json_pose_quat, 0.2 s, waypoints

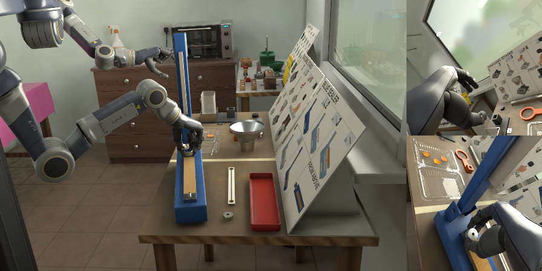R 494 54 83, -1 -1 -100, 82 57 -1, 18, tips 15 31 124, 24 63 126, 6 65 125, -10 40 62, -21 39 55. L 452 379 273, 68 18 -71, -68 -18 -71, 48, tips 15 -15 124, 24 -78 125, 6 -79 125, -10 -40 66, -21 -39 59. Base. Camera 511 -1008 554, 3 93 -37, 100 -6 -7
{"right": {"position": [0.494, 0.054, 0.083], "rotation": [0.003, -0.461, -0.887, 0.006], "gripper": 0.018, "thumb": [0.015, 0.031, 0.124], "index": [0.024, 0.063, 0.126], "middle": [0.006, 0.065, 0.125], "ring": [-0.010, 0.040, 0.062], "little": [-0.021, 0.039, 0.055]}, "left": {"position": [0.452, 0.379, 0.273], "rotation": [0.304, -0.731, 0.564, -0.234], "gripper": 0.048, "thumb": [0.015, -0.015, 0.124], "index": [0.024, -0.078, 0.125], "middle": [0.006, -0.079, 0.125], "ring": [-0.010, -0.040, 0.066], "little": [-0.021, -0.039, 0.059]}, "base": [0.000, 0.000, 0.000]}

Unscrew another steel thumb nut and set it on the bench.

{"right": {"position": [0.495, 0.055, 0.085], "rotation": [-0.001, -0.329, -0.944, 0.001], "gripper": 0.004, "thumb": [0.016, 0.037, 0.123], "index": [0.023, 0.060, 0.125], "middle": [0.006, 0.063, 0.124], "ring": [-0.010, 0.040, 0.061]}, "left": {"ring": [-0.010, -0.041, 0.066]}}
